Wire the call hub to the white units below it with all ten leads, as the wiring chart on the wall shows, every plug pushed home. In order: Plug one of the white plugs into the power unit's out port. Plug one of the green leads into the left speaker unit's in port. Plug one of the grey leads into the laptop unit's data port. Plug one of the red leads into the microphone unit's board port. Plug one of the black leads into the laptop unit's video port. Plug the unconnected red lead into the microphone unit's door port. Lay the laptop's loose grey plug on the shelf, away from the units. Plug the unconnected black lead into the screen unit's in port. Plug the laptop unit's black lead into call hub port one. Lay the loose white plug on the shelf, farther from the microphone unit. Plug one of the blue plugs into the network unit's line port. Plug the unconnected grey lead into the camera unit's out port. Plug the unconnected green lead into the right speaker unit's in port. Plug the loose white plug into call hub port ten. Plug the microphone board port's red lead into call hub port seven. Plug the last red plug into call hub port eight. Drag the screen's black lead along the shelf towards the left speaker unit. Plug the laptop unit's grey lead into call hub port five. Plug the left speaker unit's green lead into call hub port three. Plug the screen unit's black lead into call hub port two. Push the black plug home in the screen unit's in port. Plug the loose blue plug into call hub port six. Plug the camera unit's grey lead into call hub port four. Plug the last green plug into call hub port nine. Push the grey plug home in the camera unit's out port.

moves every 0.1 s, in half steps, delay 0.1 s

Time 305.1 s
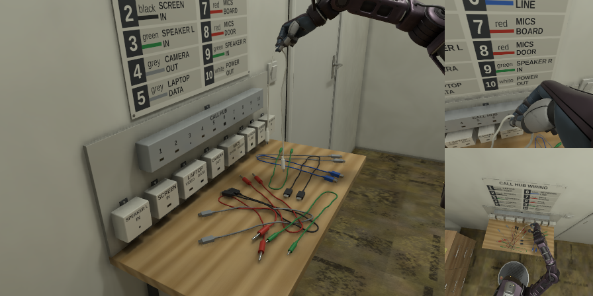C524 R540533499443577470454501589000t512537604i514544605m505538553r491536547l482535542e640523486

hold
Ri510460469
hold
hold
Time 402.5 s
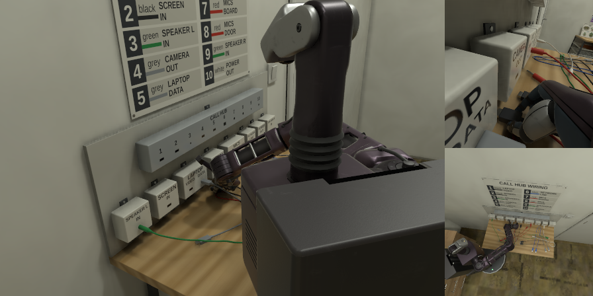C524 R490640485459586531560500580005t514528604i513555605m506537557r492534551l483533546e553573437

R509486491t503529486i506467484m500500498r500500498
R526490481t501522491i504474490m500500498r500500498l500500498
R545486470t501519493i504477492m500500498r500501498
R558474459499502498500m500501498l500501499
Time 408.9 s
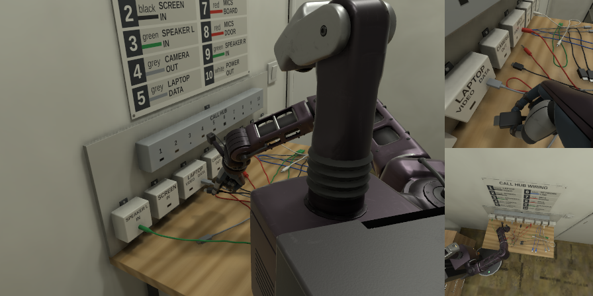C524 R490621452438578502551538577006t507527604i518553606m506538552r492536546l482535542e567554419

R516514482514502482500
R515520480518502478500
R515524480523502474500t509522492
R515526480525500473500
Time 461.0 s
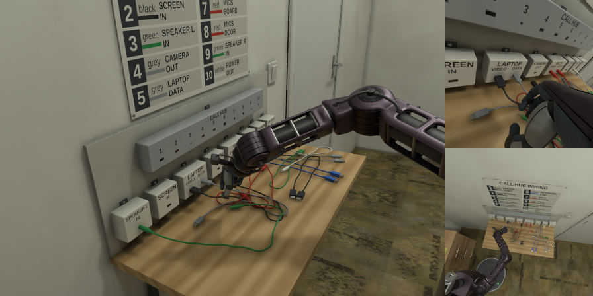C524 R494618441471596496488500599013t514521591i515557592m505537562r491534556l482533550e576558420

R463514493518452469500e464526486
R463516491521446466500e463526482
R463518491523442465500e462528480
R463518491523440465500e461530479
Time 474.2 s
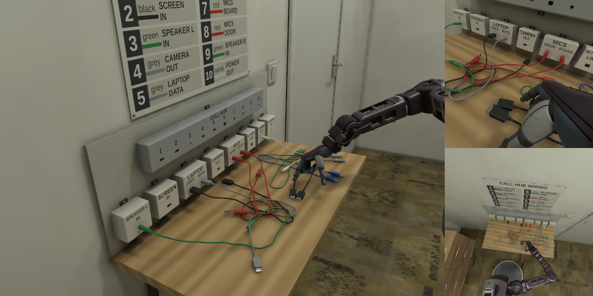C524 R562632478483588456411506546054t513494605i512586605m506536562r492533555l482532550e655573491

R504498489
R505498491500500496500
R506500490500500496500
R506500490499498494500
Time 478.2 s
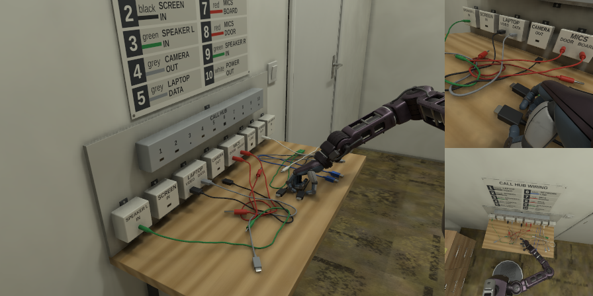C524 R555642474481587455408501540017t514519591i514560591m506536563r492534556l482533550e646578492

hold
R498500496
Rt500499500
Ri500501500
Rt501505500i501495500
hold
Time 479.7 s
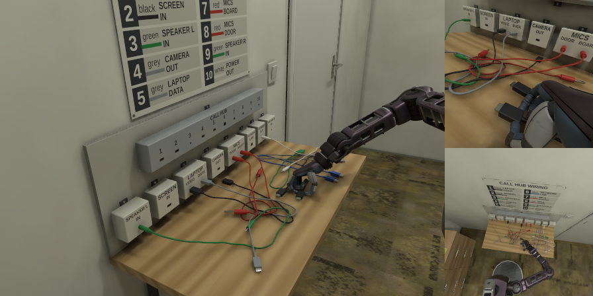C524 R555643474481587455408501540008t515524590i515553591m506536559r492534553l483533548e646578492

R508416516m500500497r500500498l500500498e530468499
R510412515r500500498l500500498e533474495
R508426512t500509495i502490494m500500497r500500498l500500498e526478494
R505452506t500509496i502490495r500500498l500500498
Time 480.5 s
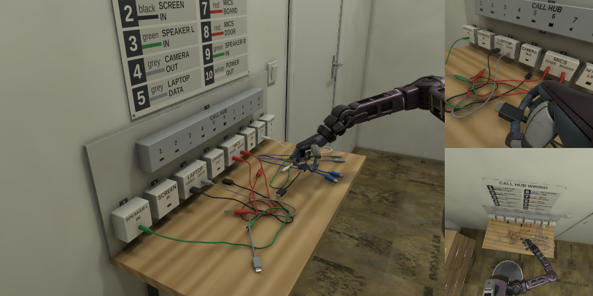C524 R557622479480587455408500540009t515524590i515553591m506537553r492534548l482533544e653570492

Rr499501499l500501499
R497500495e500512500
R492500479500502500500e494512501
R486502460500504500500e490504502
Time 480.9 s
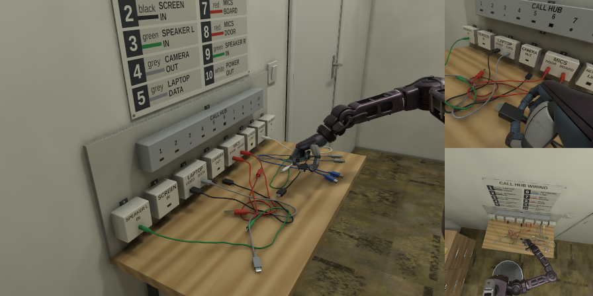C524 R557622479480587455408500540009t515524590i515553591m506538553r491535547l482534543e653571492

R476502440501508502500e473496504
R469506426500510500500e461498505
R468508418500510500500
R467506416500510500500t501509496i502490495r500501500
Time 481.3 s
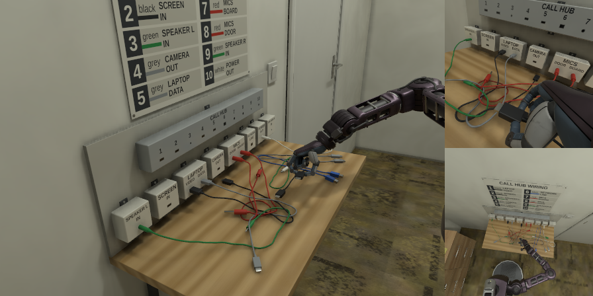C524 R553623469478587456410500544009t515524590i515553591m506538553r491535547l482535543e648571492

R467506416500512500500l500501500
R466504419500512500500t501510495i501488493
R461504419498512501500t501509496i501490494
R458504420498510501500t501512495i502487493
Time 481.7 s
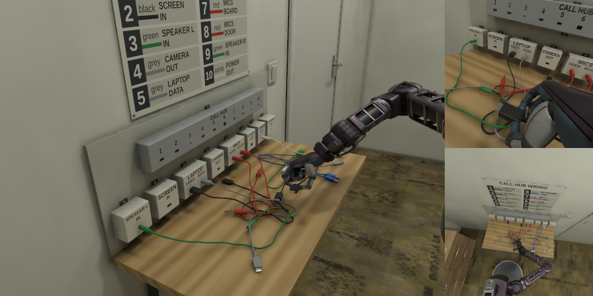C524 R545624451475587458414500552009t515524590i515553591m506538553r491536547l482535543e635574493

R455502424500510500500t501511495i503488493r500500499e407510482
R451500426500510500500t501508496i502491495e404506475
R450500428500510500500
R449500431500508500500
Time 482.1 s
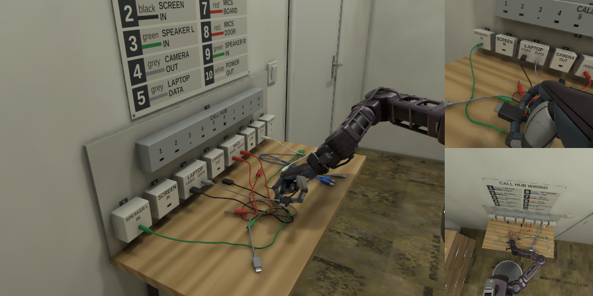C524 R535625436472587459418500557009t515524590i516553591m506538553r491536547l482536543e616577489

R457500443501506502500
R467500454501506502500
R483500473
hold
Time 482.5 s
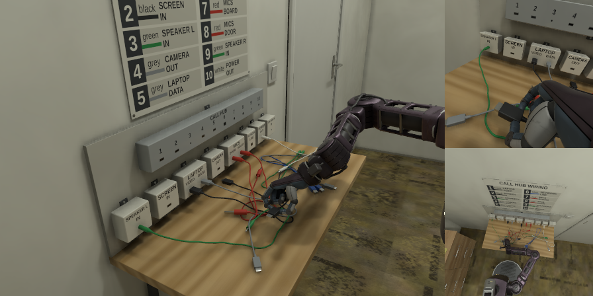C524 R527625425469587461421500561009t515524590i516553591m506538553r491536547l482536543e601579483

hold
hold
hold
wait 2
R499500498
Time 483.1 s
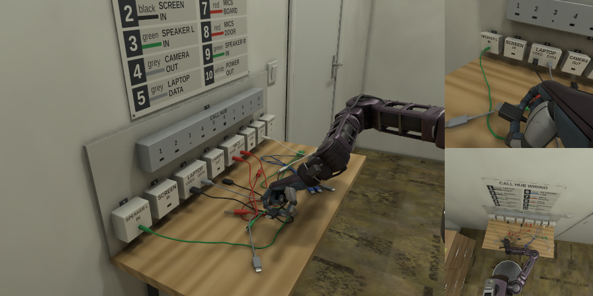C524 R527625425469587461421500561009t515524590i516553591m506538553r491536547l482536543e599579482

hold
hold
hold
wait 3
B501503497
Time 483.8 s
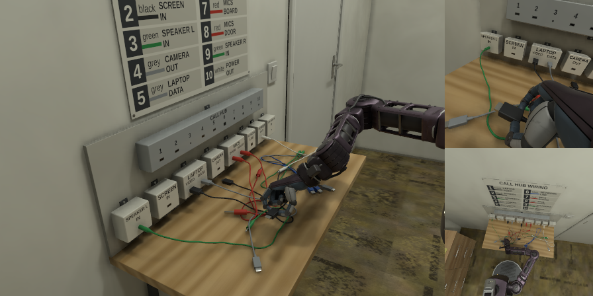C524 R527625425469587461421500561009t515524590i516553591m506538553r491536547l482536543e599579482

B502511491
B505521483
B507532475
B510542468
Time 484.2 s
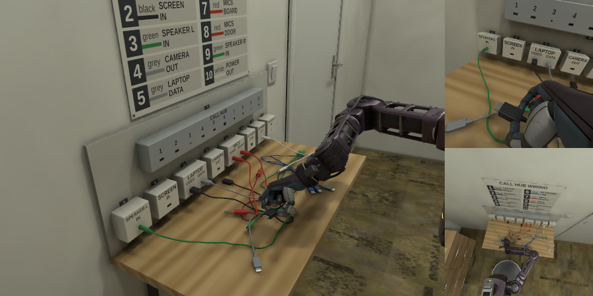C524 R525625425468587462423500564009t515524590i516553591m506538553r491536547l482536543e599579479

B511550461
B514557455
B516562450
B517567447
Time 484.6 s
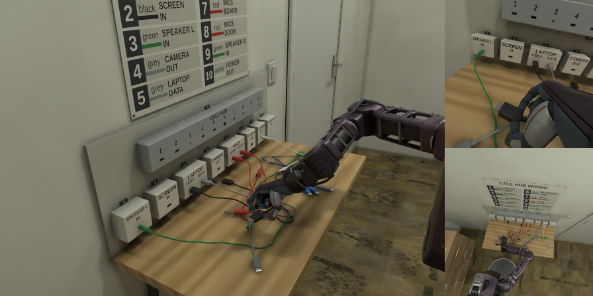C524 R515625422464587466431499572009t515524590i516553591m506538553r491536547l482536543e595579469

B517569445
B518571443
B518570444
B517567446
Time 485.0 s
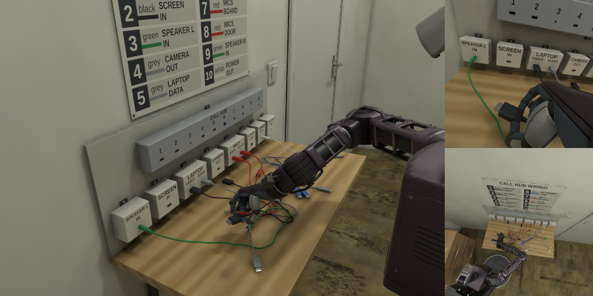C524 R502625420459587472443499582009t515524590i516553591m506538553r491536547l482536543e589579454

B516563449
B515559453
B513552459
B510545465
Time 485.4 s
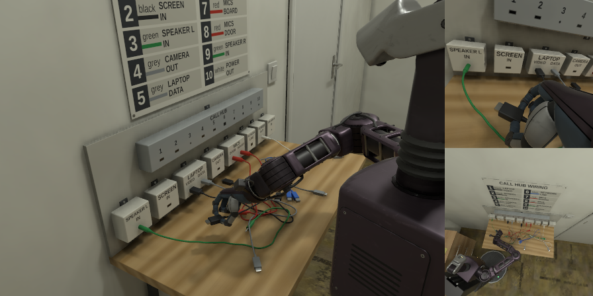C524 R491625420455587478455500589009t515524590i516553591m506538553r491536547l482536543e582579442

B508535472
B506525480
B503514488
hold
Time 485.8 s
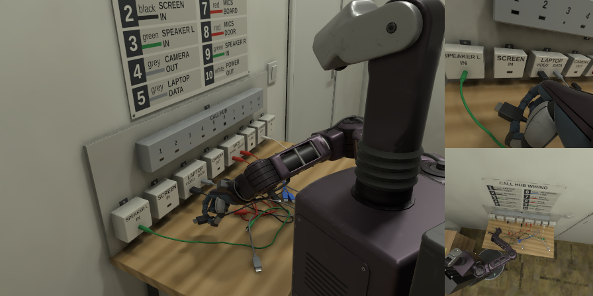C524 R485625421454587481462500592009t515524590i516553591m506538553r491536547l482536543e576579435

R504498498500500500500
hold
hold
hold
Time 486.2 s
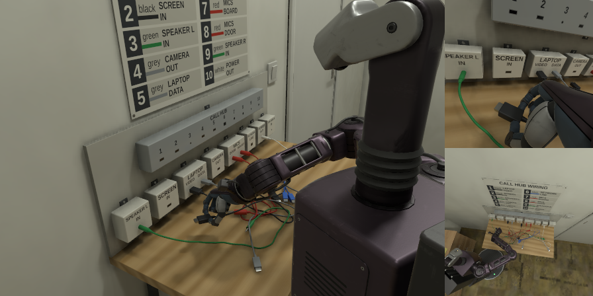C524 R485625421454587481462500593009t515524590i516553591m506538553r491536547l482536543e576579434

hold
hold
hold
hold
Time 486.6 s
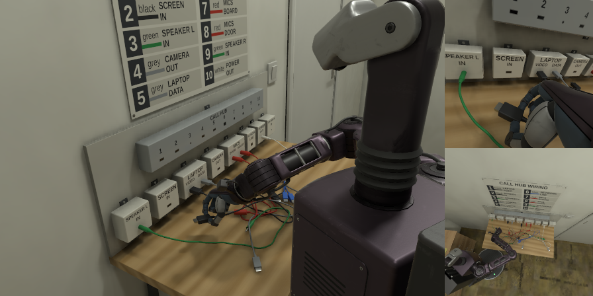C524 R485625421454587481462500593009t515524590i516553591m506538553r491536547l482536543e576579434

hold
R496500497500502500500
R491506495500508500500e482496500
R481512493501518497500e458480500
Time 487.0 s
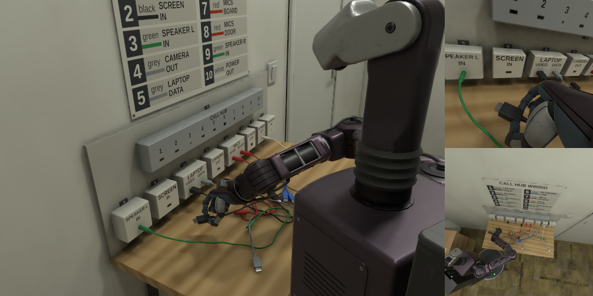C524 R485625421454587482463500593009t515524590i516553591m506538553r491536547l482536543e576579434

R474518492501530497500e429464496
R470518497500542496500i501490494
R470516503500552496500t501511495i502487493
R475512512500564496500t501514493i502485491e378406458
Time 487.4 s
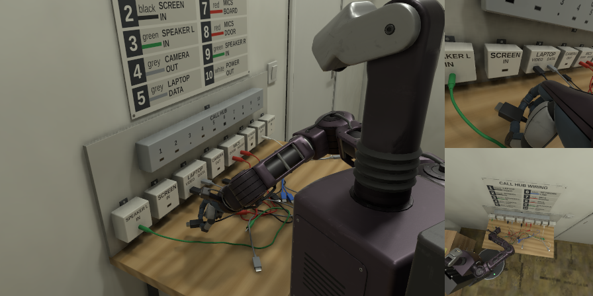C524 R480629421453588492485501599009t515524590i515553591m506538553r491536547l482536543e564575433

R482500522500572496500t502516492i503483489e372372441
R487482533502574495500t502519490i500482487e396390434
R493476528498566496500t504521488i498480485e427434444
R496472524499552498500t504521489e449450453
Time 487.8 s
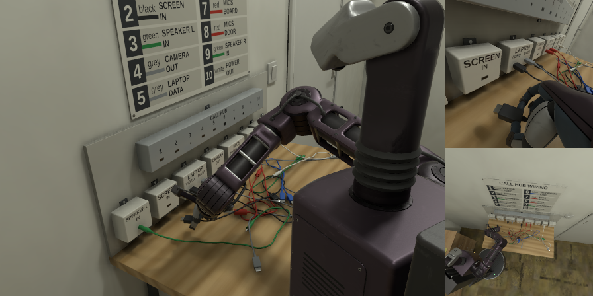C524 R476628427456589515532501595009t514524590i516553591m506538553r491536547l482536543e542558424

R499476516499536498500t504521488i504480486e467468467
R499486507499520498500e482482480
Rt502516491i503484490m500500499r500501500e494492492
Rt501512494i502489494r500501499l500500499
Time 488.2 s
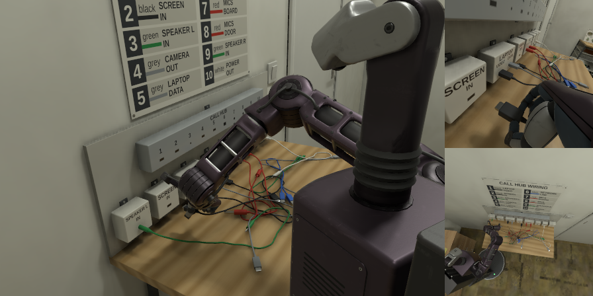C524 R476624431461589523553501585009t516524591i515553591m506538553r492536547l482536543e534550417

Rt501508496i502491496
hold
R499498498t500508496l500500501
R487506506504498498500
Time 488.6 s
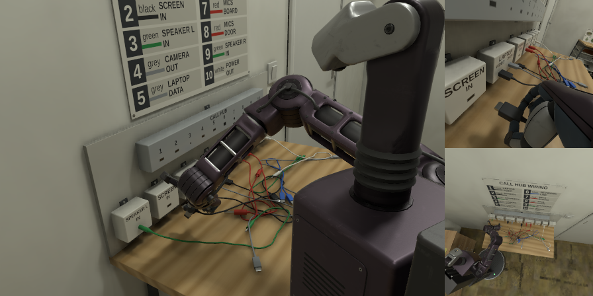C524 R476624431461589523553501585009t516524590i515553591m506538552r492537546l481536542e534550417

R472514516505494497500e487528502
R458518524505492497500e484542503
R456514528504494498500i501490494m500500501r500500501e484546503
R467508520t501511495i502488493
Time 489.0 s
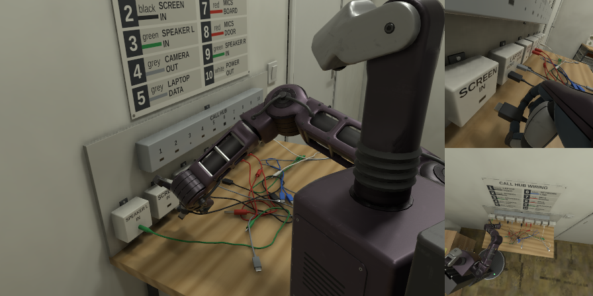C524 R470627435462589524550498587009t515524590i515553591m506538552r492537546l481536543e532555417

R486502507t502514493i503486491
Rt502515493i503485491
Rt501510496i499489494m500500499l501500499
Rt501508497i498491495
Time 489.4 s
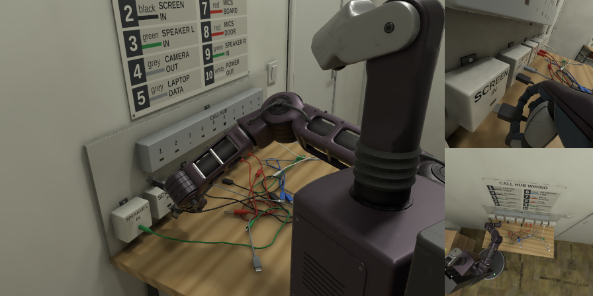C524 R467628437462589524549497587009t515524590i516553591m506538553r492537547l481536543e530559417

Rt501508496
hold
R499498498
R496498500496506502500
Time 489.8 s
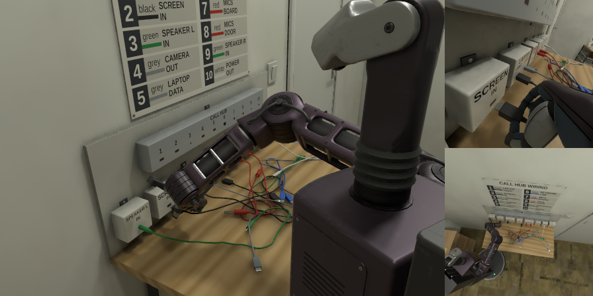C524 R467628437462589524549497587009t515524590i515553591m506538552r492537547l482536542e530559417

R490500502495510503500
R489500505
R489498505498504501500
R491498504
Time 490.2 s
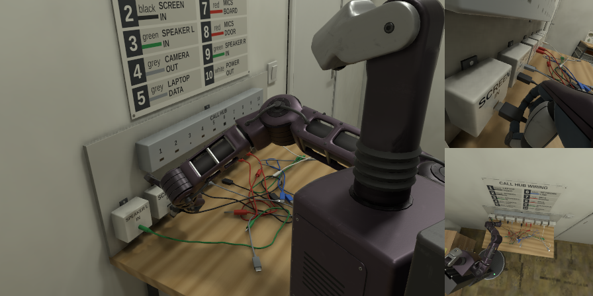C524 R465628438462589524553500585009t515524590i515553591m506538552r492537547l482536542e529560416

R490498502m500500501l500500501
Rt501511495i502488493
Rt502513494i503486492
Rt502516492i504484490
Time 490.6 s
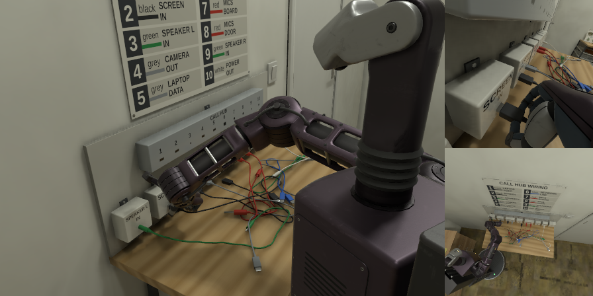C524 R465628438462589524554501584009t515524590i515553591m506538553r492537547l482536543e528561416

Rt502518490i504482488
Rt503521489i505480487
Ri505480486
R496500502
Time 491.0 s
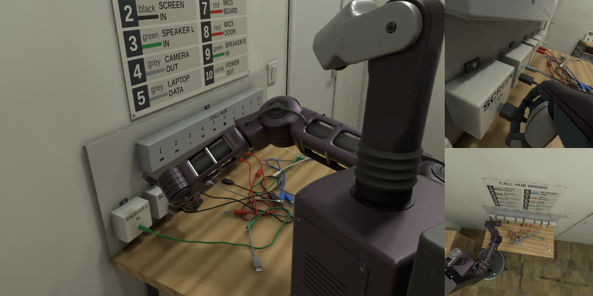C524 R464628438462589524554501584009t515524590i515553591m506538553r492537547l481536543e528561416

R495502503503496501500t503521488
R492502506505492506500e509508509
R488502508506492508500e510514511
R486502509503496507500e507520510
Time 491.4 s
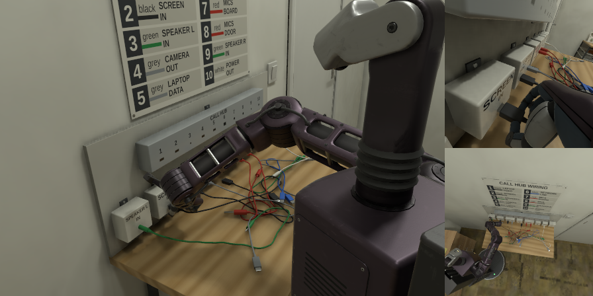C524 R464628439459588524551500586009t515524590i515554591m506538553r492537547l481536543e529561416

R480502509501500506500e500522504
R476500509499504503500
R477500509
hold
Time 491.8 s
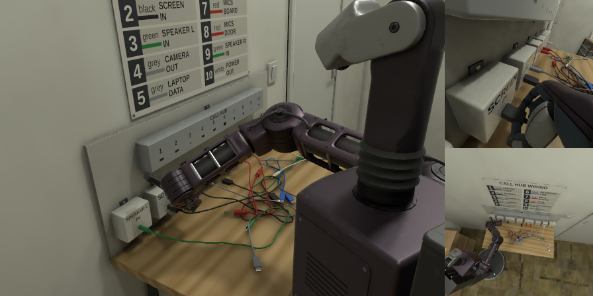C524 R462628440457587525552501585009t513525590i515554591m506538553r492537547l481536543e530565417

R488500503501500502500
hold
hold
R492500502t504520490i504481488
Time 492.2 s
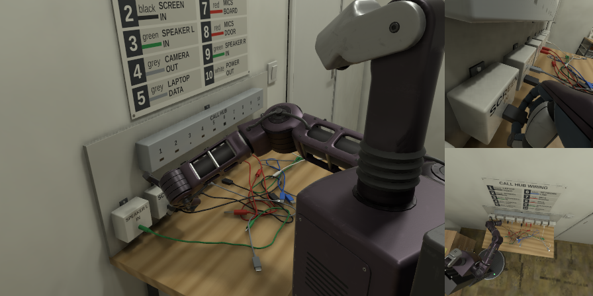C524 R462628440456586525552502585009t513525590i515554591m506538553r492537547l481536543e529565417

R494500501t502509496i502490496
R497500499t500499500i500501500
R498500496t500497500i500502500
Rt499495501i499504500
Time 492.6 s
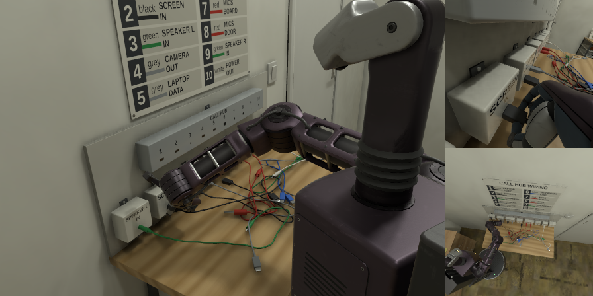C524 R462628440456586525552501585009t513524590i515554591m506538553r492537547l481536543e530564417

R501498497t500494500i499505500m500499503r500500501l500500501
R511492490t501497500i499505500m500499506r500498504l500498504e504482500
R525484483i500502500m500499506r500497504l501497504e512464501
R542474471m500500505r500499504l500499503e521444501
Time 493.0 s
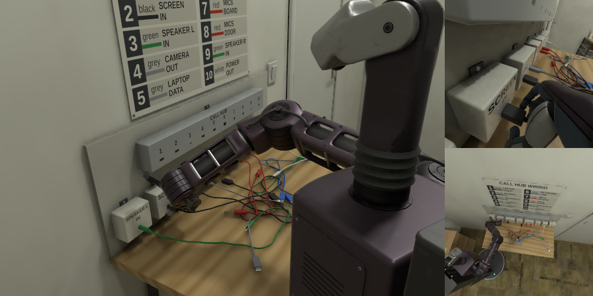C524 R463628439456586525552502585018t512518590i514560591m506537556r492536549l481535544e530563418

R553466463m500500504r500500503l500500502e527434501
R559462461r500501503l500500502e530432499
R559462461r500500502e529436495
R549470468e523446491
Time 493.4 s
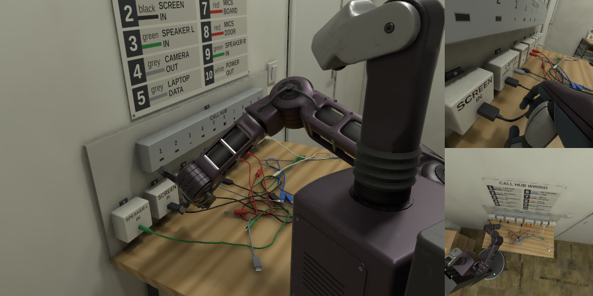C524 R474621432456586525552502586017t513519591i514560591m506536562r492535554l482533548e535551418

R535478477r500499501l501500501e515456489
R518488487497500499500e507474492
R506494493
Rr500500501l500500501
